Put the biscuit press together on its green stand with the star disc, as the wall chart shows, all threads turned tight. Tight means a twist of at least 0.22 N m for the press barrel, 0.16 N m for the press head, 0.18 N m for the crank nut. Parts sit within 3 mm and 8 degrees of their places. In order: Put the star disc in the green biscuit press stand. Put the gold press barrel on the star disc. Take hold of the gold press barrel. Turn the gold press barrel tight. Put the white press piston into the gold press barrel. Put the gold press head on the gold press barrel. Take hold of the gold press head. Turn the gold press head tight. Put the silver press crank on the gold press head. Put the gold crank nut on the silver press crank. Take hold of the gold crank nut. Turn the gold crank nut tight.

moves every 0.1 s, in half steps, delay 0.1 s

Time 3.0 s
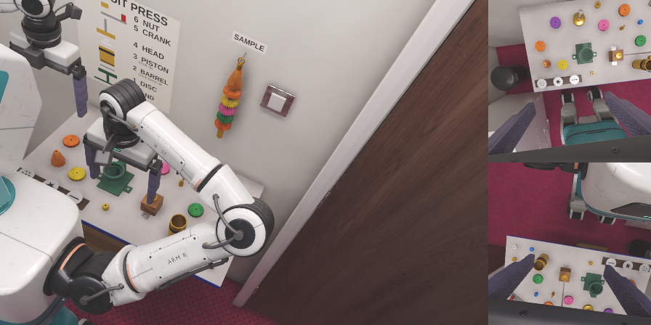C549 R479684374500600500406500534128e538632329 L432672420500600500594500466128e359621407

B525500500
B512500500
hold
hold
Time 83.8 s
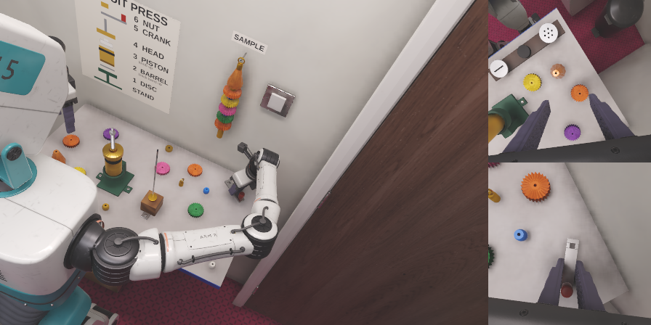C549 R561769439485597521582500558021e558687353 L416736458500600500431500572072e343676443

R508416490500494500500
R508402481500490500500
R489398478500486500500
R465404481500484500500
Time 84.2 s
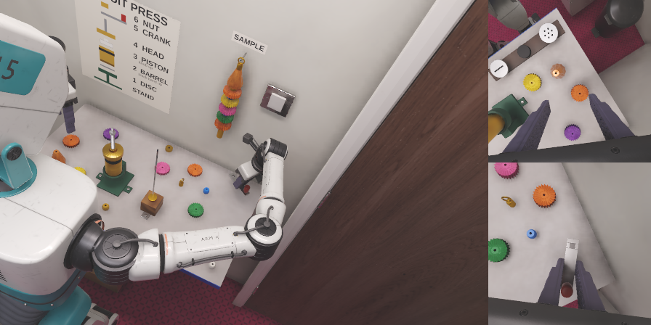C549 R562752437484597521579500561021e559682349 L416736458500600500431500572072e343676443

R440416485500484500500
R419430490498484501500e499472494
R409440492498482501500e497474507
R403446493498482501500e496478512
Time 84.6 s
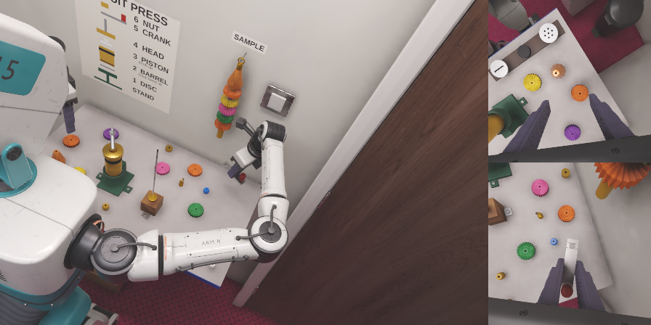C549 R550734433482597519572499570021e559676346 L416736458500600500431500572072e343676443

R401450494499484503500e495482515
R402450496501484502500e492480519
R404450495500484500500e489476525
R403450493498482501500e486472532
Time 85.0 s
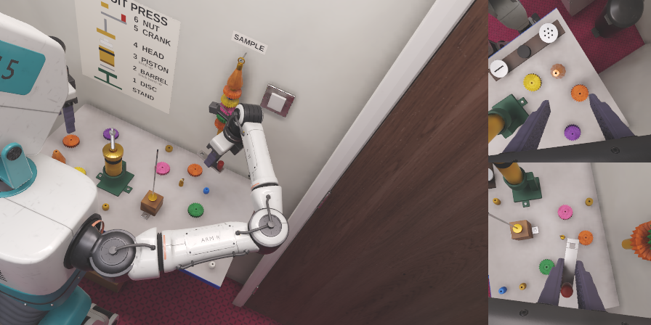C549 R532724432480597517563500577021e558671348 L416736458500600500431500572072e343676443

R401450494499482503500
R402450496501484502500
R403450493500484500500
R403448493500484500500
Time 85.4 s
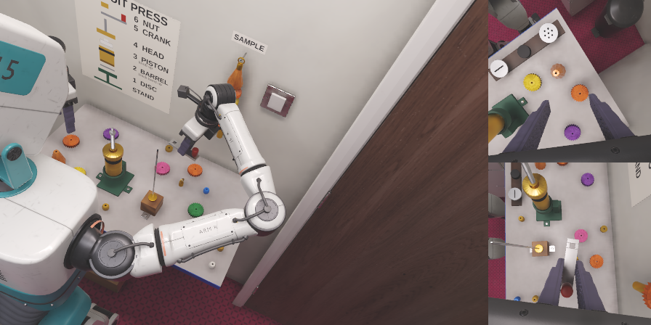C549 R508712430478597514552500586021e555665356 L416736458500600500431500572072e343676443

R404450495500484500500
R403450493499482503500
R401452494499482503500e458460546
R404456495501484502500
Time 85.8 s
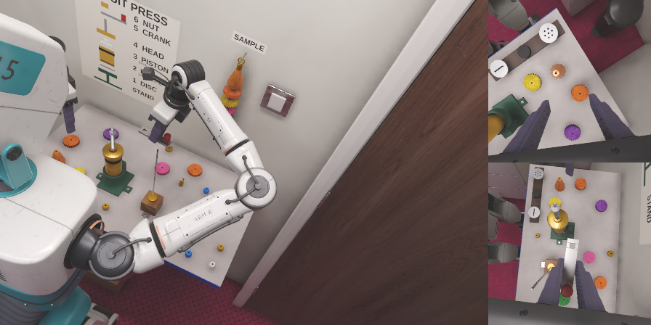C549 R486701429477597510540500592021e547658366 L416736458500600500431500572072e343676443

R422476495500488500500
R445496498500492500500
R471510499
R492514498
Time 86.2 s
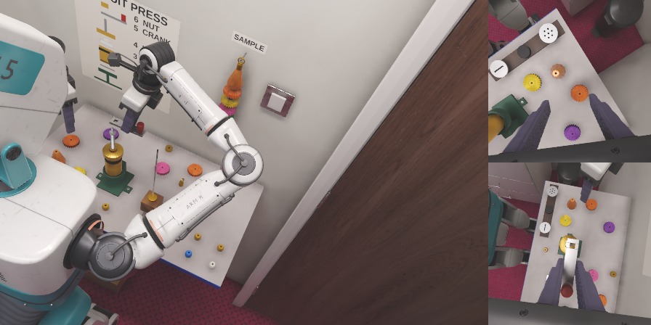C549 R469695428476597508531500595021e539652375 L416736458500600500431500572072e343676443

R502510499
hold
hold
hold
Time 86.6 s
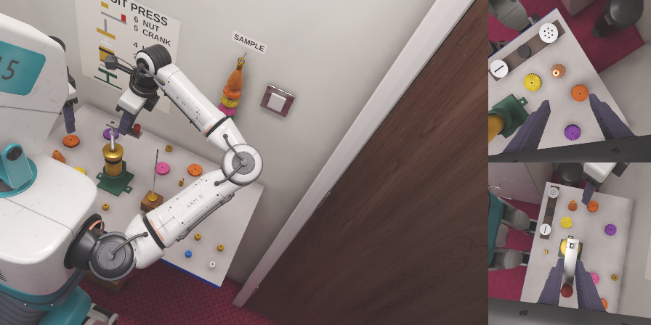C549 R468697427476597508531500595021e539653375 L416736458500600500431500572072e343676443

R500502500
R500506500
R500510500
R500512500
R498510501
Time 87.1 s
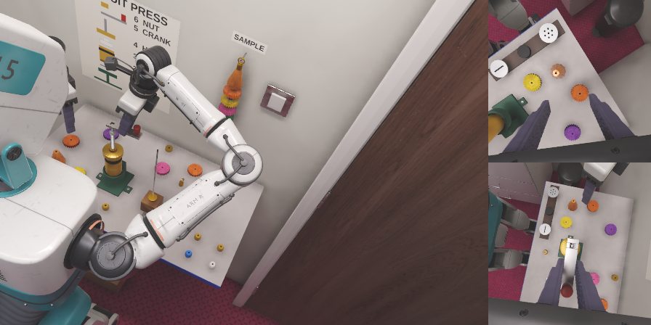C549 R468698428476597508531500595021e540653375 L416736458500600500431500572072e343676443

R498510501
R500510500
R500512500501500502500
R500512500
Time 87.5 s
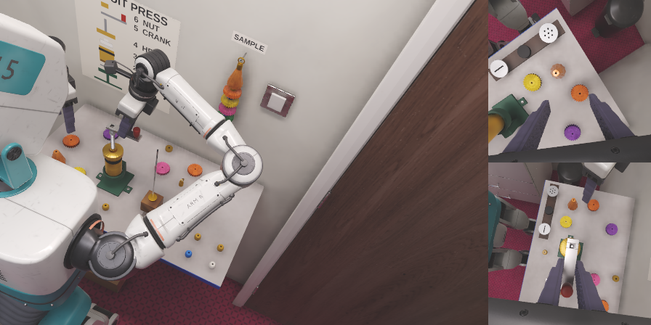C549 R468701428476597508531500595021e540655375 L416736458500600500431500572072e343676443

R500510500
R502510499
R502510499
R500510500
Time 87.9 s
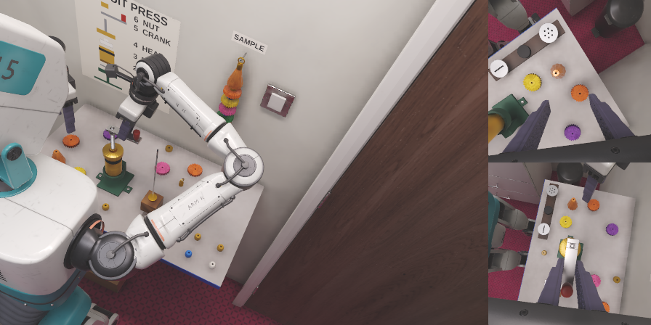C549 R468703428475596508531500595021e541656375 L416736458500600500431500572072e343676443

hold
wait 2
R500500500500500500514
hold
hold
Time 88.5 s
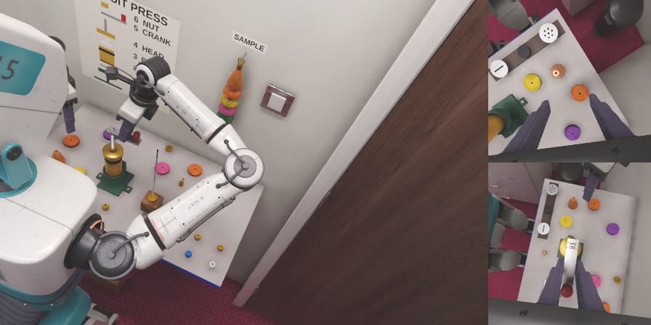C549 R468705428475596508531500595021e541657375 L416736458500600500431500572072e343676443

hold
hold
hold
hold
R500478500
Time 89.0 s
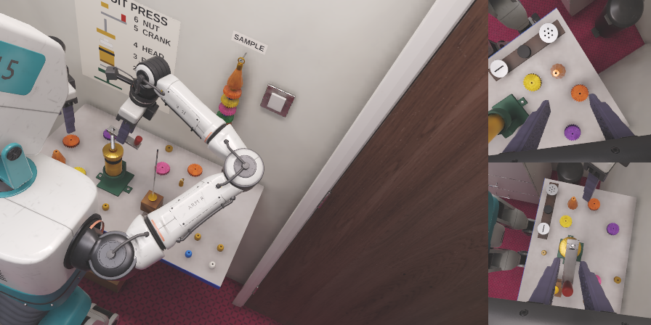C549 R468705428475596508531500595035e541657375 L416736458500600500431500572072e343676443

R499454503499500498509
R493440516499494498500
R488442530500486496500
R497470541498478492500e455478534
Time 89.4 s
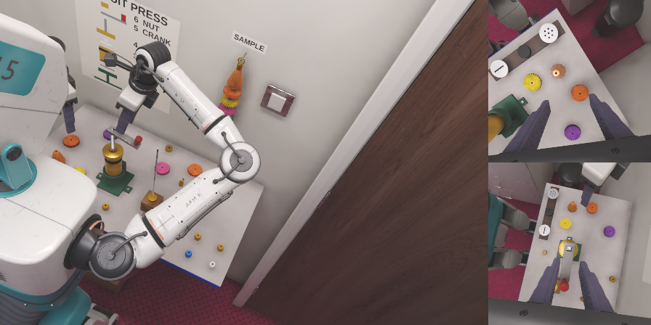C549 R467695430475597507528500596037e538653377 L416736458500600500431500572072e343676443

R510502548498470489500
R523522549498466489500
R531528549500466488500
R538530545502466487500
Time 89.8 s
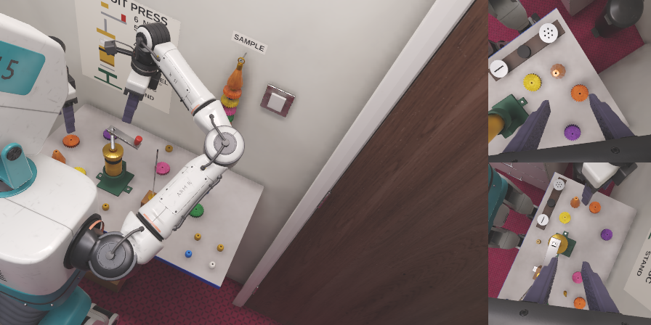C549 R470695440482598500505501600044e529652385 L416736458500600500431500572072e343676443

R545530541502466487500
R549530539502466487500
R549532539503466489500
R547534535504466488500
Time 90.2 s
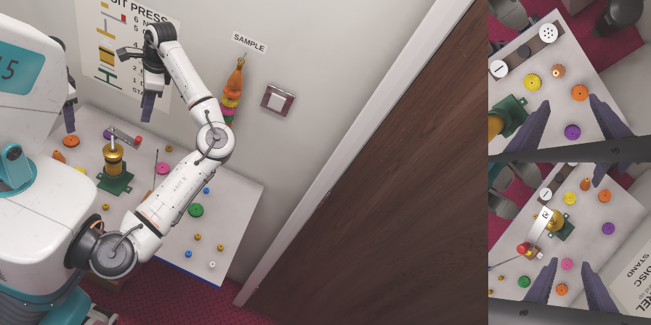C549 R478701448490599498483500599044e525655389 L416736458500600500431500572072e343676443

R545538536504466488500
R540542536506466490500
R537546534506466490500
R533550532507466489500
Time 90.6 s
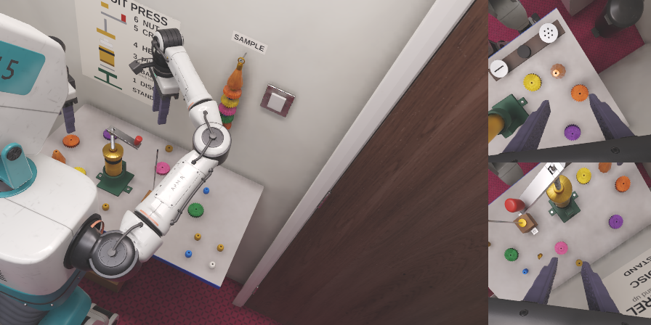C549 R489711457499600499455500589044e523659392 L416736458500600500431500572072e343676443

R527552530507466489500
R524556528508466490500
R520558525508466490500
R515560521508466490500
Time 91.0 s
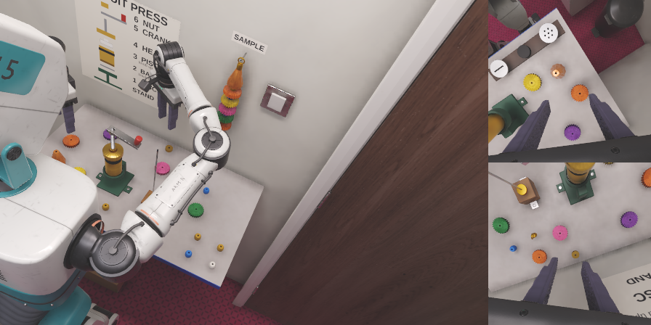C549 R495723463506600506433500575044e524664393 L416736458500600500431500572072e343676443

R510562520509466492500
R508562521510466494500
R508562521509466495500
R505562520509466495500
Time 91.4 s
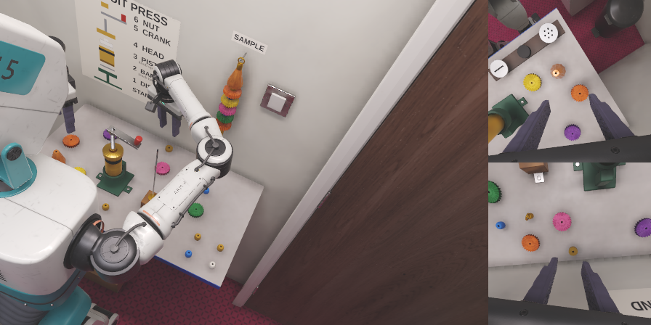C549 R497736468509599514416500555044e527671393 L416736458500600500431500572072e343676443

R505560520510468494500
R504556519510472497500
R504548514508478498500
R503534510
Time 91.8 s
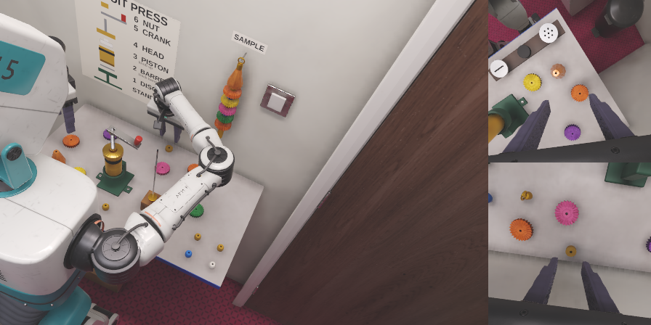C549 R498748472509597522407500536044e529677392 L416736458500600500431500572072e343676443

R501520506
R499508503500500500500
hold
hold
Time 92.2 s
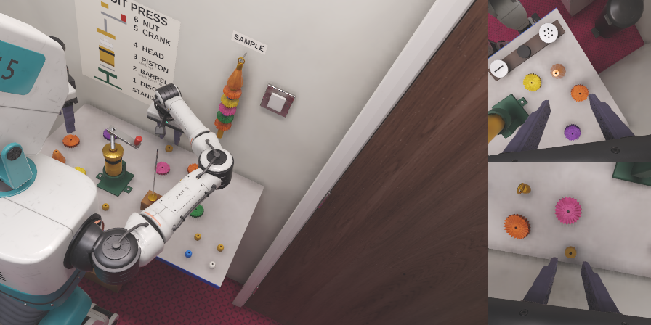C549 R498753473508597524405500531044e530680392 L416736458500600500431500572072e343676443

hold
R501526506
R503552512502500499500
R503564512
R502558508
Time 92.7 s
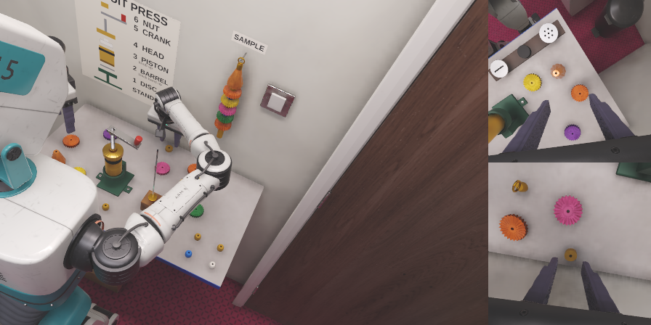C549 R499759475508597524405500531044e529683393 L416736458500600500431500572072e343676443

R502542503
R501524502501500502473
R500510500
R500502500500498500500
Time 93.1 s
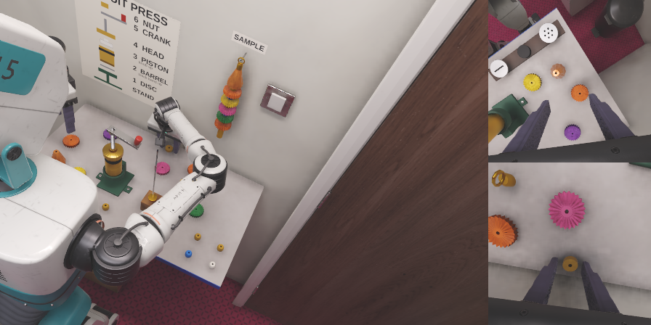C549 R499768476508597525405500531044e527688394 L416736458500600500431500572072e343676443

hold
hold
hold
hold
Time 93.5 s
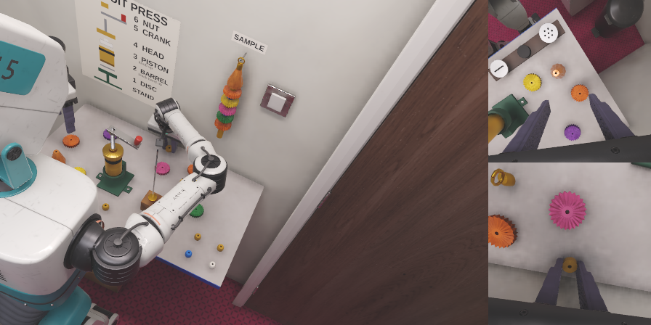C549 R499769476508597525405500531025e527688393 L416736458500600500431500572072e343676443

hold
R499474498500500500490
R498446497e509464495
R497420488500498500500
R494406478500496500500
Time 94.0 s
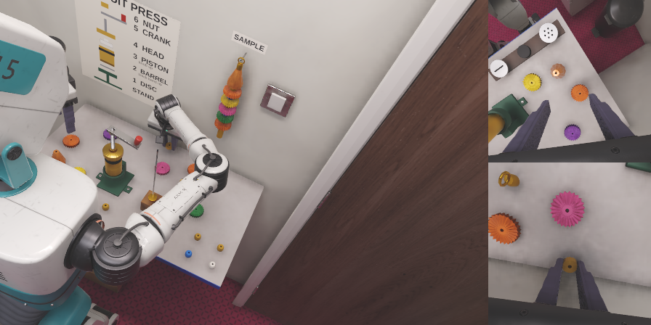C549 R499763475508596525405500531025e528685393 L416736458500600500431500572072e343676443

R491398473500494500500
R489396474498492501500 L500500500
R484398473498492501500
R478400471497492499500
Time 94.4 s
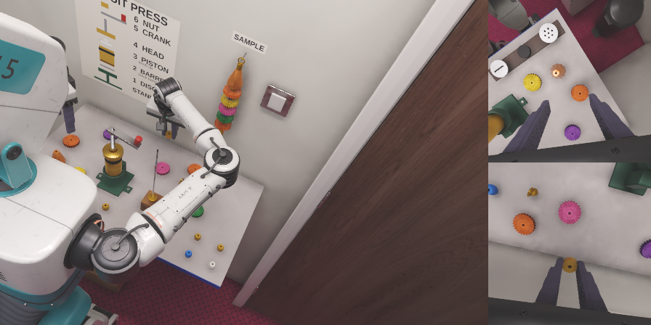C549 R497741470507596526403500526025e533674389 L416736458500600500431500572072e343676443

R467404468499492498500
R453410468500490500500
R438424467500490500500
R426434465498492501500
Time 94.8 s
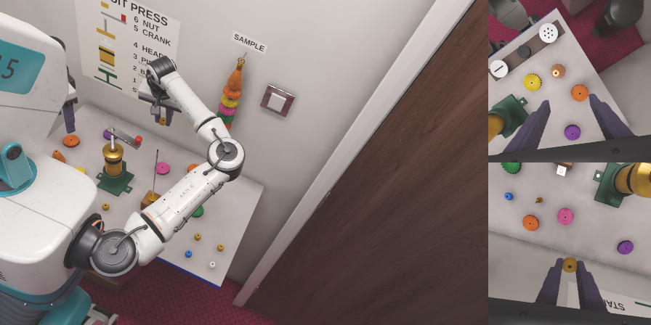C549 R490720463505596526402500520025e532663387 L416736458500600500431500572072e343676443

R422442458498492501500
R422444451500492500500
R433444442500492500500e480460493
R441444433498492501500e486458488
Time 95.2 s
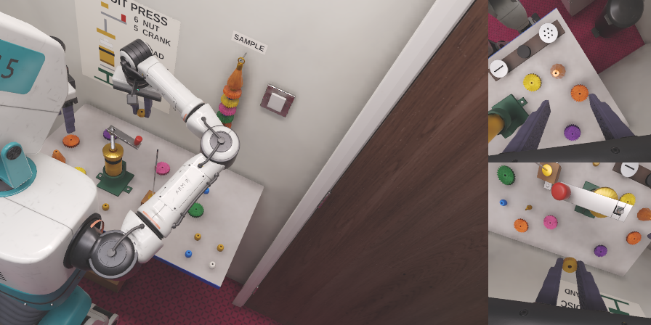C549 R473706454504596526401500513025e527655388 L416736458500600500431500572072e343676443

R451446422498492501500
R459452420498492501500
R470474434498494501500
R480496454498496501500
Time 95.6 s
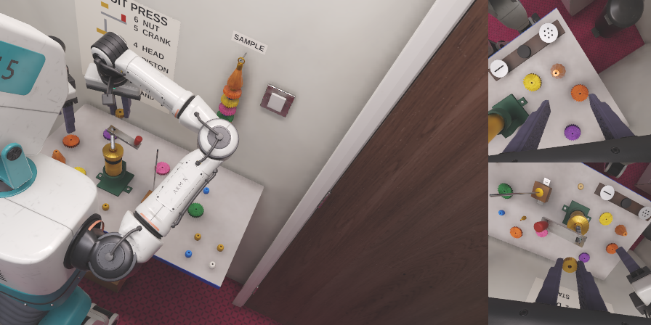C549 R462695438502596527400500507025e525647385 L416736458500600500431500572072e343676443

R491510477
R498514492
R500510500
hold
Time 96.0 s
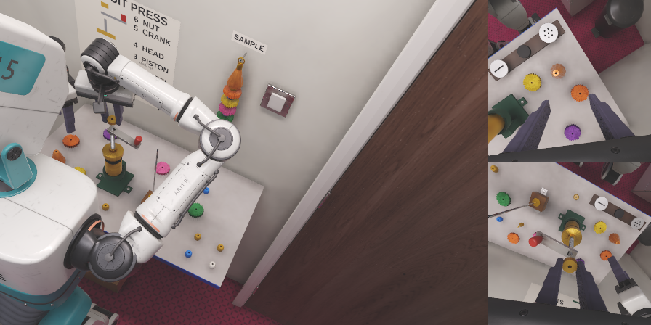C549 R459695431501597526400500506025e526647384 L416736458500600500431500572072e343676443

hold
hold
R500514500
R497526499
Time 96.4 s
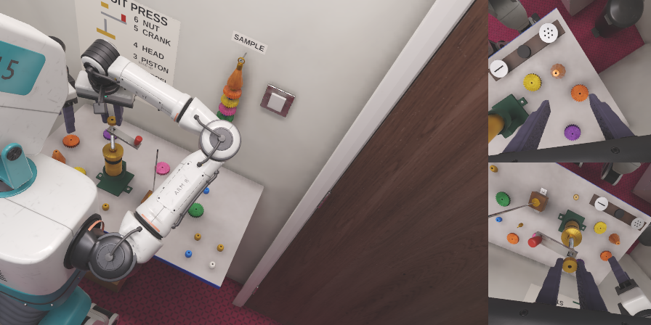C549 R459696432501597526400500506025e526647384 L416736458500600500431500572072e343676443

R500524500
R500518500
R500514500
R500510500502502499500
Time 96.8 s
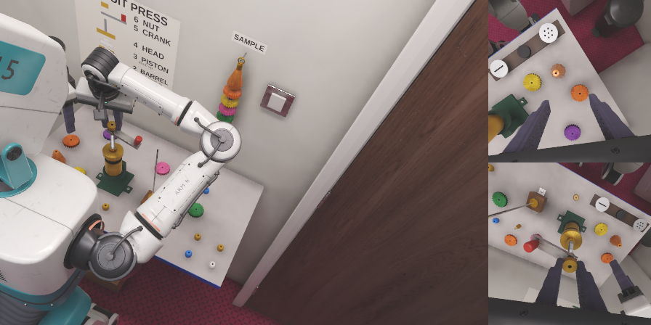C549 R459701432501597526400500506025e527649385 L416736458500600500431500572072e343676443

R500506500502514499500
R500506500500528500500
R500506500500536500500
R502506499500538500500e479482503
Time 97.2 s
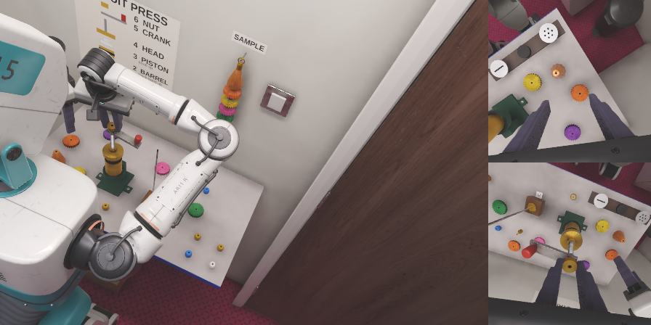C549 R459702431504596526401500516025e525648386 L416736458500600500431500572072e343676443

R502504499500538500500
R502506499500534500511
R500506500498522501500
hold
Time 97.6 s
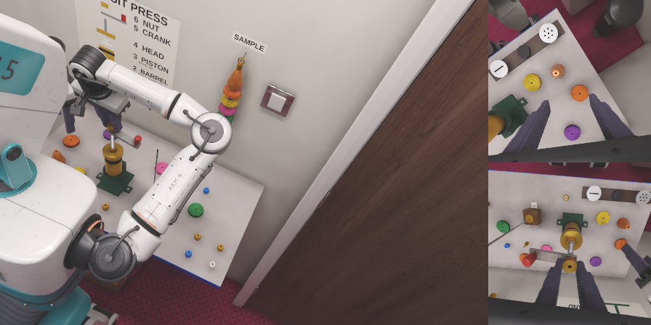C549 R460702431511596524409500542025e521645386 L416736458500600500431500572072e343676443

R500506500500500500500
hold
hold
R500498500
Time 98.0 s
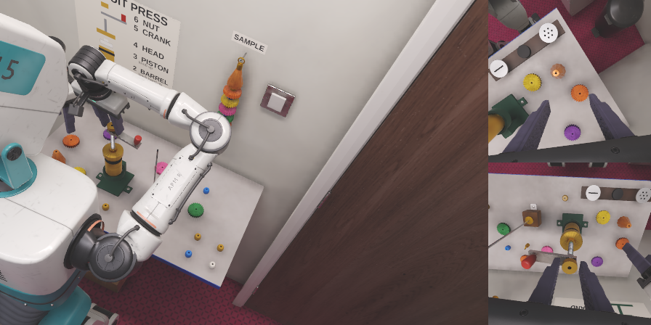C549 R460702431512596524411500545036e521645387 L416736458500600500431500572072e343676443

hold
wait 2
R499500498487500505500
R498500497473502514500
R498502497468502517500
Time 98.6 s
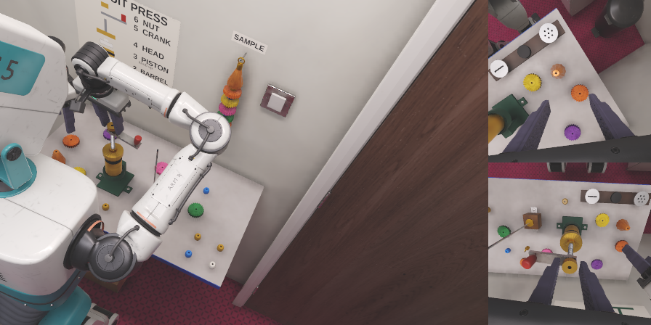C549 R459702431509598517411500545036e521645387 L416736458500600500431500572072e343676443

R498500497471500515500
R498500497485500509500
R499500498495500503500
hold
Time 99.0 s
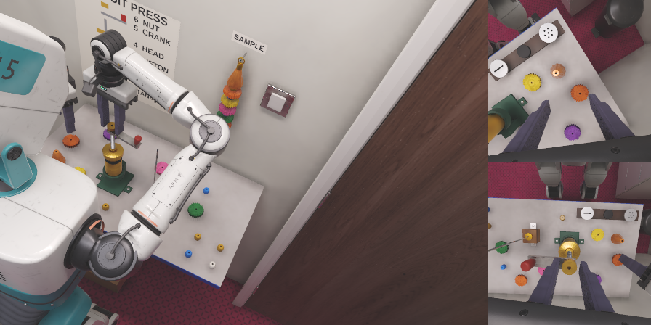C549 R459702430500600500411500545036e521650390 L416736458500600500431500572072e343676443

hold
R500500500502456499500
R500500500500412500500e500514507
R500500500500398500500e499504503
